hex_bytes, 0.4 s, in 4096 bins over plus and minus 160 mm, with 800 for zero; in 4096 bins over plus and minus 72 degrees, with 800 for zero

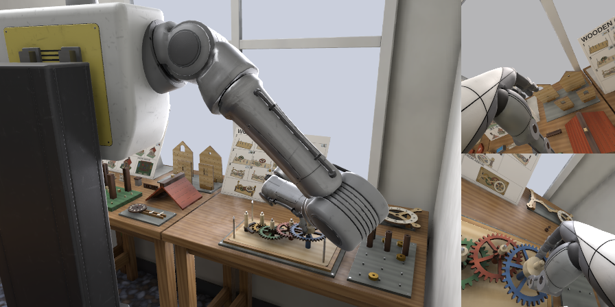R 226 521 964, 1 100 1, 73 -1 69, 17, tips 15 28 134, 17 73 135, 7 49 67, -11 47 60. L -285 237 1386, 0 100 0, -33 0 -94, 104, tips 9 10 133, 25 -112 135, 6 -113 135, -11 -113 131. Base. Camera 607, -1 29 96, 100 2 0

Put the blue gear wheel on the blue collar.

8087FD809800800800FA8800800800800800800800800800800800800800800800800800800000800800800800800800800800800800800800800800800
